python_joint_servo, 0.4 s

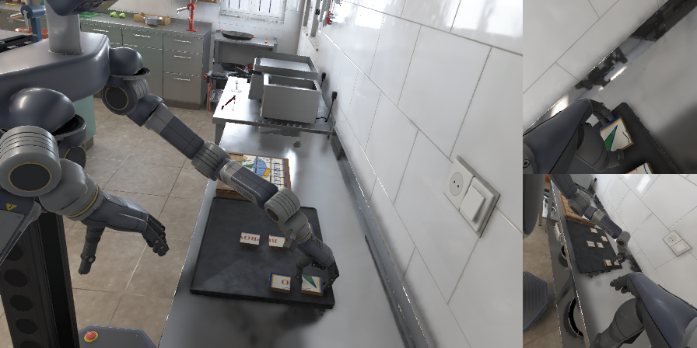R joints 102 61 -37 127 112 -114 -17, 243 -319 274, 0 0 -100, 74 67 0, 96, tips 15 -12 123, 21 106 124, 4 106 125, -13 107 122, -28 104 102. L joints -8 58 -56 47 18 -63 48, 643 -56 23, 0 0 -100, -100 8 0, 51, tips 15 -13 124, 24 -79 125, 6 -80 125, -9 -40 60, -21 -40 54. Torso joints 591. Base. Camera 434 -831 715, 4 89 -45, 99 2 12
right.servo_j([1.778, 1.060, -0.643, 2.214, 1.961, -1.992, -0.290])
right.gripper.move(0.096)
right.move_thumb(0.015, -0.012, 0.123)
right.move_index(0.021, 0.106, 0.124)
right.move_middle(0.004, 0.106, 0.125)
right.move_ring(-0.013, 0.107, 0.122)
right.move_little(-0.028, 0.104, 0.102)
left.servo_j([-0.138, 1.015, -0.973, 0.827, 0.321, -1.094, 0.830])
left.gripper.move(0.051)
left.move_thumb(0.015, -0.013, 0.124)
left.move_index(0.024, -0.079, 0.125)
left.move_middle(0.006, -0.080, 0.125)
left.move_ring(-0.009, -0.040, 0.060)
left.move_little(-0.021, -0.040, 0.054)
torso.move(0.591)
base.move(0.000, 0.000, 0.000)

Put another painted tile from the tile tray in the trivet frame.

right.servo_j([1.777, 1.064, -0.641, 2.214, 1.965, -1.991, -0.286])
left.servo_j([0.022, 0.998, -0.996, 1.052, 0.401, -1.182, 0.694])
left.gripper.move(0.036)
left.move_thumb(0.016, -0.027, 0.122)
left.move_index(0.024, -0.071, 0.124)
left.move_middle(0.006, -0.072, 0.123)
left.move_ring(-0.010, -0.040, 0.057)
left.move_little(-0.021, -0.041, 0.052)
